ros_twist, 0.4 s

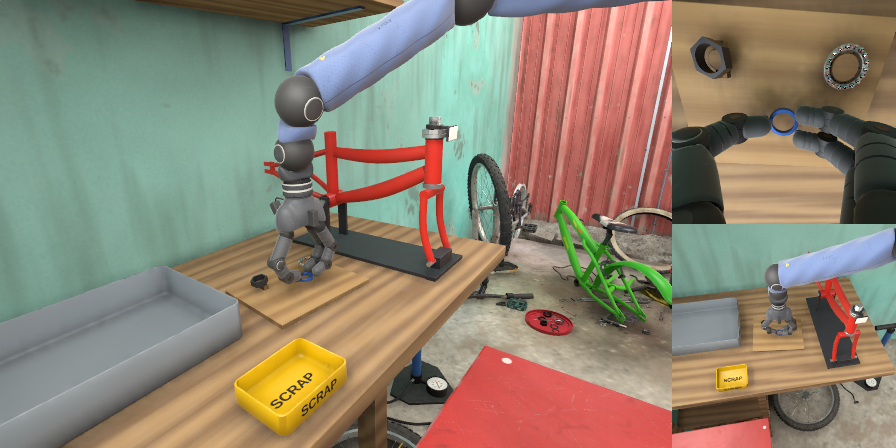R 923 11 811, -1 0 -100, -42 -91 1, 24, tips 0 -26 159, 15 21 160, -15 21 159. Base. Camera 586 673 1169, 35 -88 -32, -93 -35 -4

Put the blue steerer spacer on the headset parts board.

twist: {linear: {x: 0.001, y: 0.000, z: -0.025}, angular: {x: 0.00, y: 0.00, z: 0.00}}
gripper: {position: 0.028}
thumb: {thumb_x: 0.000, thumb_y: -0.023, thumb_z: 0.006}
index: {index_x: 0.000, index_y: 0.019, index_z: 0.005}
middle: {middle_x: 0.000, middle_y: 0.016, middle_z: 0.005}
cmd_vel: {linear: {x: 0.000, y: 0.000}, angular: {z: 0.000}}
